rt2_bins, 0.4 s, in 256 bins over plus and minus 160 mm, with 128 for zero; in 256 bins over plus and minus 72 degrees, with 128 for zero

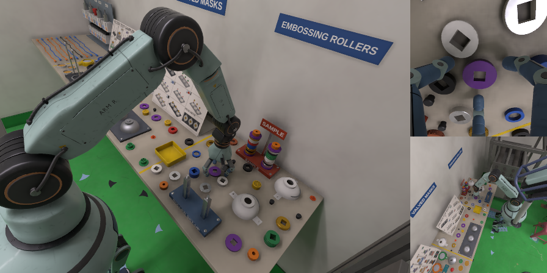R 492 -67 25, 1 0 -100, -38 92 -1, 73, tips 0 -45 147, 39 22 147, -39 22 147. Base. Camera 24 -400 678, 57 51 -65, 73 -67 11

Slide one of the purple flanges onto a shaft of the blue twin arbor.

0 128 128 120 128 128 128 123 128 128 128 128 128 128 128 128 128 128 128 128
